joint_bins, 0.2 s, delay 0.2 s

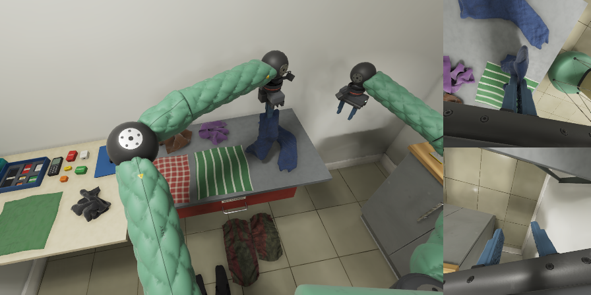R joints 83 68 -66 92 87 -107 93, 771 -577 911, 0 0 -100, 94 35 0, 47. L joints 119 8 -101 82 -61 88 -17, 758 -180 1047, 0 0 -100, -100 -5 0, 4. Torso joints 449. Base. Camera 145 148 1645, 64 -13 -75, -28 -96 -7

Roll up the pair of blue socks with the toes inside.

128 128 128 128 128 128 128 108 131 124 132 125 131 132 125 2 129 128 128 128
